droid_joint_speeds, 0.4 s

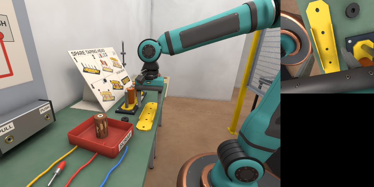R joints -1 -18 126 0 72 92, 456 4 46, 0 -1 -100, 100 -2 0, 72. Camera 377 552 303, 19 -92 -35, -98 -21 0

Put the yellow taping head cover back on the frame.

[0.00, 0.01, 0.02, 0.00, -0.02, 0.01, 0.35]
